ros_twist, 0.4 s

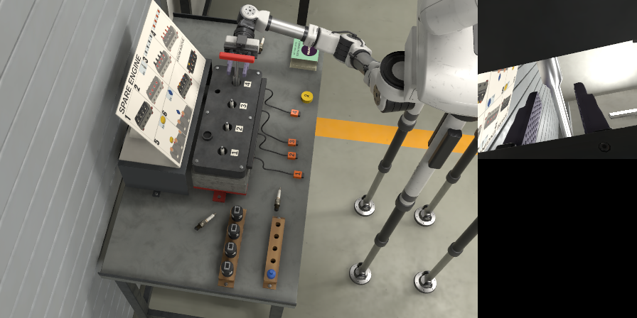R 719 -103 214, 1 100 -7, -100 1 -1, 40. Base. Camera 530 1017 1681, 8 -48 -87, -99 -16 0

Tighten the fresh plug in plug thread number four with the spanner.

twist: {linear: {x: 0.000, y: -0.081, z: 0.086}, angular: {x: 0.00, y: 0.00, z: 0.00}}
gripper: {position: 0.080}
cmd_vel: {linear: {x: 0.000, y: 0.000}, angular: {z: 0.000}}
